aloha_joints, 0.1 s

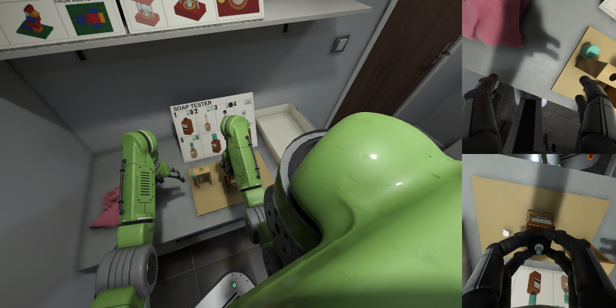R joints 26 -12 46 79 117 151 14, 428 -369 947, 0 0 -100, 22 98 0, 12, tips 19 -14 146, 18 14 146, -18 16 146, -18 -16 146. L joints -33 23 33 53 126 141 -111, 522 -93 987, 0 0 -100, 0 -100 0, 126, tips 18 74 147, 18 -74 147, -18 -74 147, -18 74 147. Torso joints 804. Base. Camera 90 -52 1644, 46 -41 -79, -66 -75 0
[-0.583, 0.407, 0.581, 0.918, 2.191, 2.454, -1.938, 1.00, 0.018, 0.074, 0.147, 0.018, -0.074, 0.147, -0.018, -0.074, 0.147, -0.018, 0.074, 0.147, 0.456, -0.203, 0.809, 1.387, 2.048, 2.631, 0.241, 0.10, 0.019, -0.014, 0.146, 0.018, 0.014, 0.146, -0.018, 0.016, 0.146, -0.018, -0.016, 0.146, 0.804, 0.000, 0.000, 0.000]

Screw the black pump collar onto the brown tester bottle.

[-0.583, 0.410, 0.574, 0.923, 2.190, 2.456, -1.939, 1.00, 0.018, 0.074, 0.147, 0.018, -0.074, 0.147, -0.018, -0.074, 0.147, -0.018, 0.074, 0.147, 0.455, -0.157, 0.723, 1.444, 2.001, 2.685, 0.672, 0.00, 0.019, -0.004, 0.142, 0.019, 0.000, 0.141, -0.017, 0.001, 0.140, -0.017, -0.001, 0.140, 0.804, 0.000, 0.000, 0.000]
